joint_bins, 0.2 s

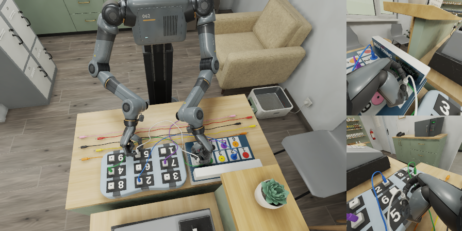R joints 17 31 -35 98 -6 -65 123, 651 -197 96, 52 41 -75, 50 -86 -12, 0, tips 16 34 107, 25 57 110, 6 45 63, -14 43 56. L joints 36 12 -38 68 -10 -61 124, 738 81 92, 50 -43 -75, -53 -84 13, 0, tips 15 -35 108, 25 -56 111, 6 -45 63, -14 -43 56. Torso joints 769. Base. Camera 1006 -110 945, -53 12 -84, 18 98 3

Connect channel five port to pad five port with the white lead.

128 127 128 126 127 130 129 0 128 128 128 128 128 128 128 128 128 128 128 128 128 127 128 125 127 130 129 0 128 127 128 128 128 127 128 128 128 128 128 129 128 128 128 128
